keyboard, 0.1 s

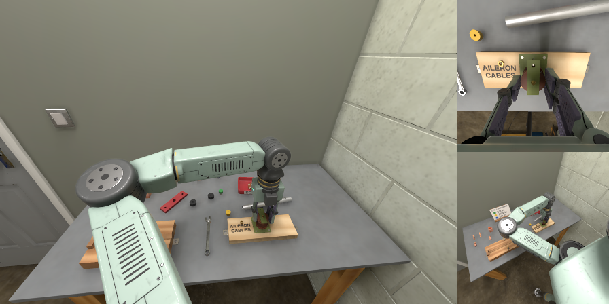R 116 468 367, 0 100 0, 100 0 8, 40. Base. Camera 549, 0 51 86, 100 0 0

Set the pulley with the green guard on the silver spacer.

> f2 x4
